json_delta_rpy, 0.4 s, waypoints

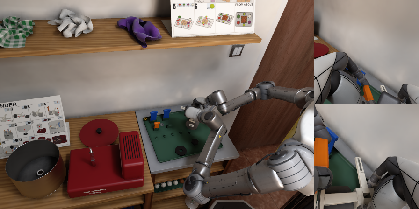R 629 -148 912, 1 4 -100, 96 -27 0, 18, tips 15 28 133, 17 77 135, 7 48 68, -11 46 60. L 611 -50 1005, 32 -66 -68, -91 -40 -4, 17, tips 15 -28 134, 16 -74 135, 7 -48 68, -11 -47 60. Base. Camera 176 842 1915, 46 -58 -67, -74 -67 7

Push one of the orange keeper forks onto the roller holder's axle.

{"right": {"position": {"x": -0.4, "y": 0.2, "z": 5.0}, "rotation": {"roll": 0.0, "pitch": -0.1, "yaw": 0.0}, "grip": 0.03, "thumb": {"thumb_x": 0.0, "thumb_y": 40.0, "thumb_z": -18.0}, "index": {"index_x": 5.9, "index_y": -43.1, "index_z": -19.0}, "middle": {"middle_x": 0.0, "middle_y": 0.1, "middle_z": 0.0}, "ring": {"ring_x": 0.0, "ring_y": -0.8, "ring_z": 0.7}}, "left": {"position": {"x": -8.6, "y": -14.6, "z": -6.3}, "rotation": {"roll": 0.1, "pitch": 3.5, "yaw": -4.8}, "grip": 0.02, "thumb": {"thumb_x": 1.0, "thumb_y": -20.0, "thumb_z": -6.0}, "index": {"index_x": 2.9, "index_y": 19.6, "index_z": -5.2}, "middle": {"middle_x": 0.0, "middle_y": 0.2, "middle_z": -0.1}, "ring": {"ring_x": 0.0, "ring_y": -0.1, "ring_z": 0.0}}, "base": {"forward": 0.0, "left": 0.1, "turn_left": 0.0}}
